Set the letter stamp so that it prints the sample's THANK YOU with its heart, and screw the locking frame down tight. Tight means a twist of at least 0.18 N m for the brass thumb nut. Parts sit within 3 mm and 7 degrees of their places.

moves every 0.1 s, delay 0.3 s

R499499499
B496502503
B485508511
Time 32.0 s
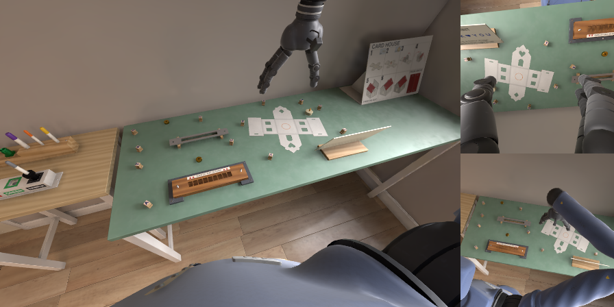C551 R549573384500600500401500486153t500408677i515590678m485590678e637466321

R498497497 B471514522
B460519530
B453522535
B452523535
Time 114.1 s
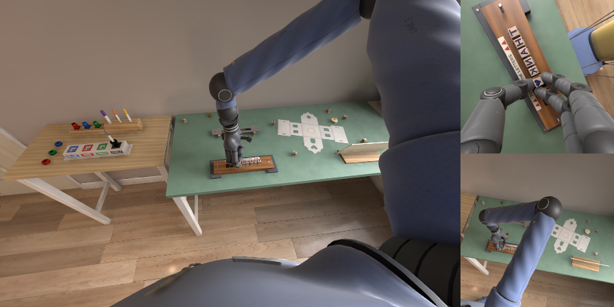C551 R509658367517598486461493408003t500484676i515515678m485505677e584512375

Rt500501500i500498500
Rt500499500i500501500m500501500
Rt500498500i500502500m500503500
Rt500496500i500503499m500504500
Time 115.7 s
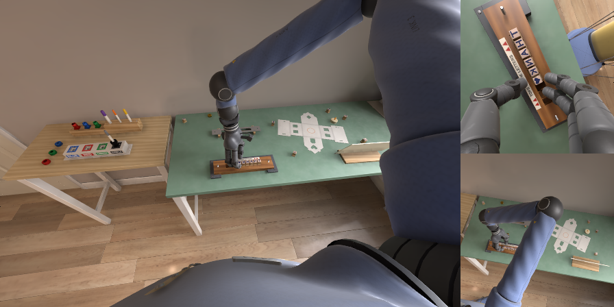C551 R509656366517598486462493408031t500469677i515523678m485522678e584511374

R532488505500466502500e530489488
R535494506500463503500e543506489
R537498506500462503500e546507487
R537499506500462502500
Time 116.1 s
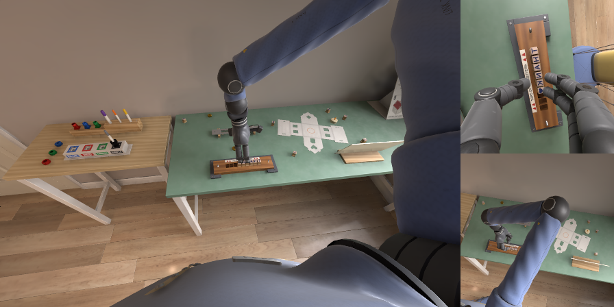C551 R519649369517598493495494400024t500476677i515523678m485522678e590502370

R535498506500462502500
R535498506499463502500e545499478
R536498506498463502500e547500475
R535499506498464502500e546502474
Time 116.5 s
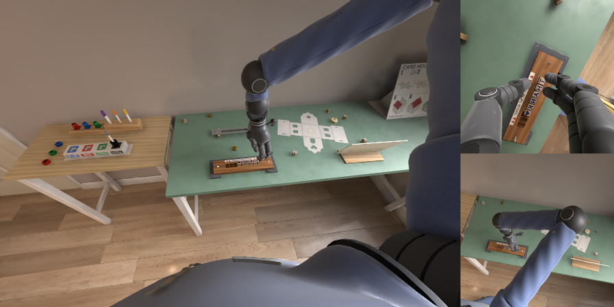C551 R535648372515599502550494414024t500476677i515523678m485522678e608503364

R534499506498464501500
R533499506498465501500
R533499506498465501500
R534499506498464501500e536506472
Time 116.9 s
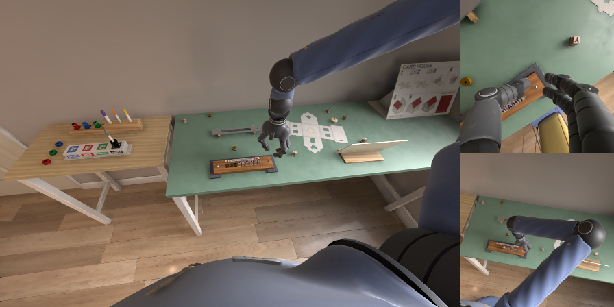C551 R550648376509599506589495454024t500476677i515523678m485522678e628502353

R533502506498464500500e539518473
R532505507498465500500e543539474
R532509506498467499500e540544476
R529510505498470499500e530538480
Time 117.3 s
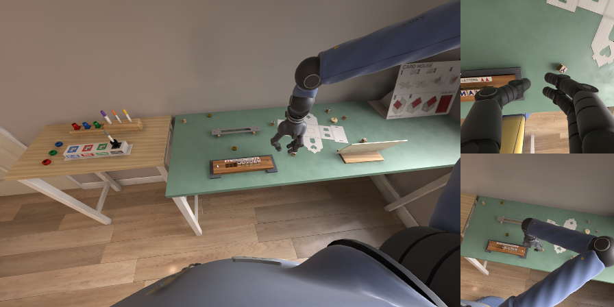C551 R566649379504600506600496507024t500476677i515523678m485522678e645505341

R522509504498477499500e522532485
R512505502499486499500e513522491
R504501500500494499500e506511496
R500499499501498499500
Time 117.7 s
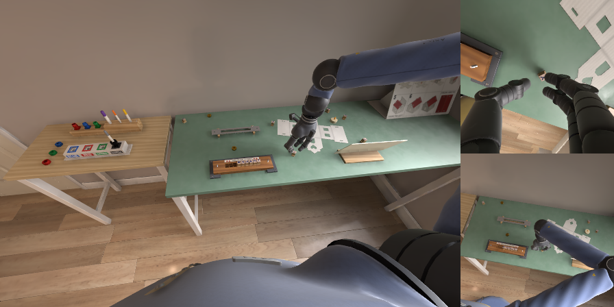C551 R579653382502600504585497552024t500476677i515523678m485522678e661520331

R499499499
R500499499500500500500
hold
hold
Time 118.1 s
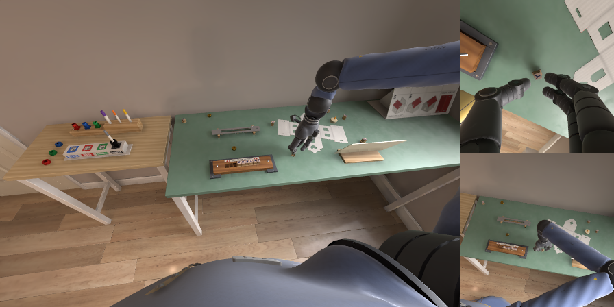C551 R581654382502600504580496560024t500476677i515523678m485522678e664526329

hold
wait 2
R498498499
hold
hold
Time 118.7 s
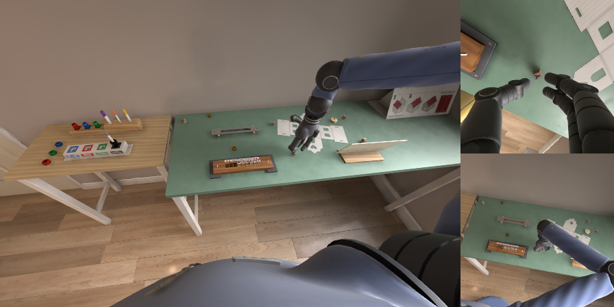C551 R582654382502600504580496560024t500476677i515523678m485522678e665526328

hold
R499502498
R499506498500499500500
R500510499
R500512500
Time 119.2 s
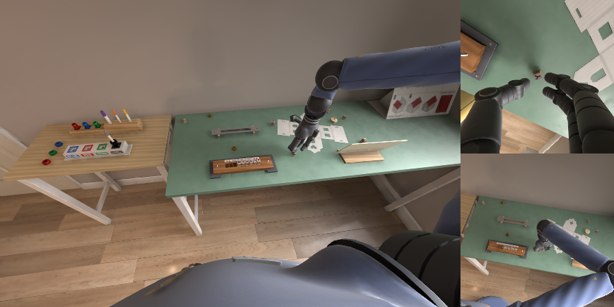C551 R581654382502600504580496560024t500476677i515523678m485522678e664526329

R499511500
R499509499e504513499
R499506499e506515497
R500503498e503512498
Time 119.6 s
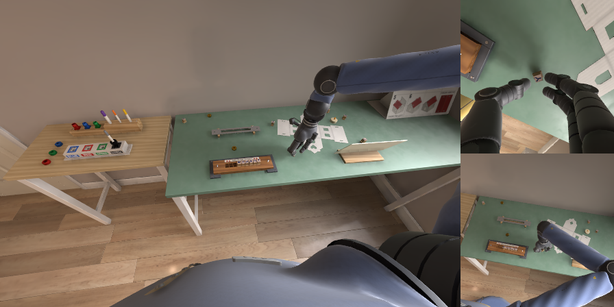C551 R581659382502600503579496561024t500476677i515523678m485522678e664528330

R499500499e503507498
hold
hold
Rt500504500i500496500m500496500
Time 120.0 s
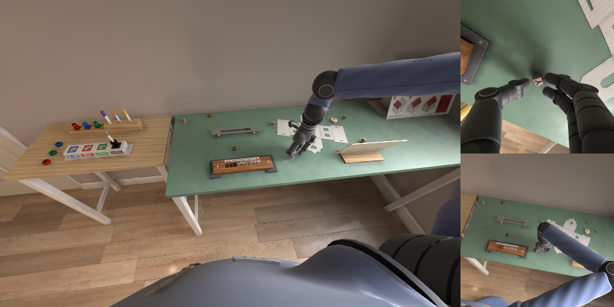C551 R581662382502600504579496561024t500476677i515523678m485522678e665533330

Rt500505500m500495500
Rt500505500i500495500m500495500
Rt500505500i500495500m500495500
Rt500505500i500495500m500495500
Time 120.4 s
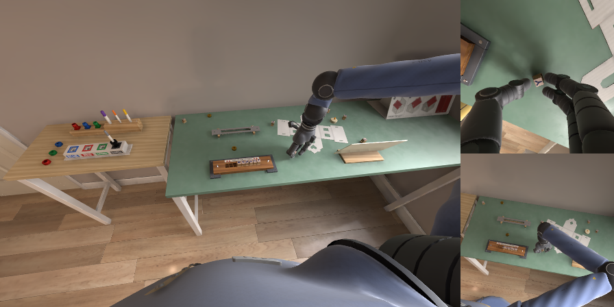C551 R581662382502600504579496561021t500478677i515521678m485520678e665534330

Rt500505500i500495500m500495500
Rt500500499i500499500m500495500
Rt500499500m500495500
Rm500495500
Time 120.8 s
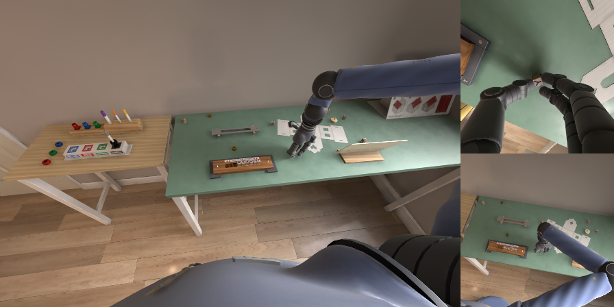C551 R581662382502600504579496561010t500484677i515517678m485514678e665534330

Rt500503499i500497499m500499499
Rt500506498i500495499m500499499
Rt500509497i500493498m500497498
hold
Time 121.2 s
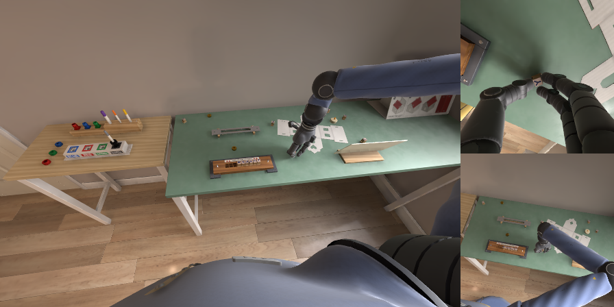C551 R581662382502600504579496561008t500483677i515516678m485509678e665534330

Ri500492497
Ri500491497m500498499
hold
hold
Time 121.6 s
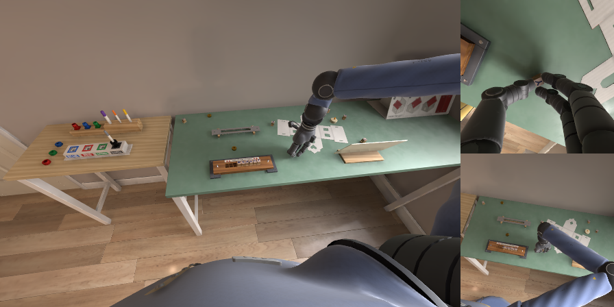C551 R581662382502600504579496561003t500486676i515516679m485506676e665534330

R499496499
R499493499
R495485498501504500500
R490478497501509500500
R481475495502517500500
R472474493503526500500e488488512
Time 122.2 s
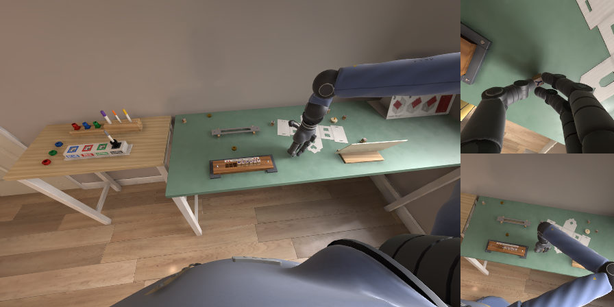C551 R581660382502600504580496560002t500486676i515516679m485505676e665533329

R466479493503531500500e480487520
R464486492503532500500e476490524
R464492492504533499500e472494528
R464496492504533499500e466495531
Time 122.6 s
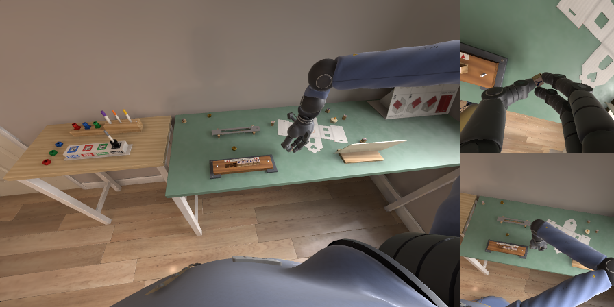C551 R572650380503600507594495532002t500486676i515516679m485505676e662529332

R464499492503533499500e462494532
R464498492503533498500
R463498492503534498500
R463499492503534497500
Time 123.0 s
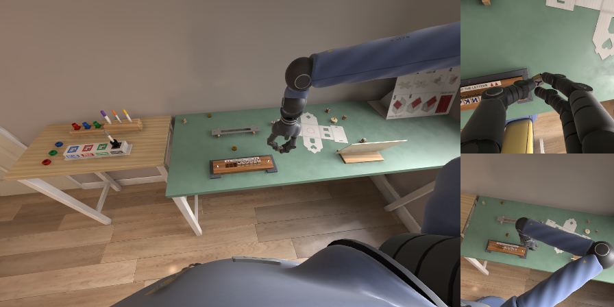C551 R556648377508599510598493483002t500486676i515516679m485505676e648524345

R462499492502534497500e448498530
R461498492502535496500e447498528
R461499492502536496500e445493524
R462499492501535496500e441475518
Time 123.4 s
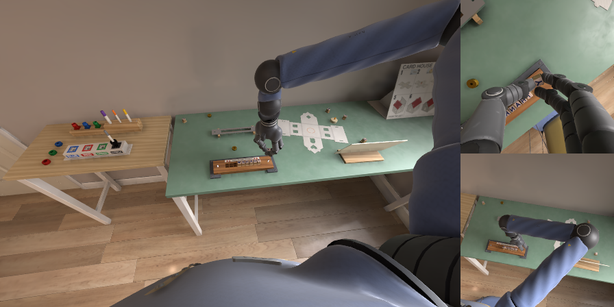C551 R541647374517598508577492437002t500486676i515516679m485505676e628522360

R463498493500534496500e437460511
R462498493500535496500e445471508
R463499493500536496500e459493508
R465500493499535497500e465498506
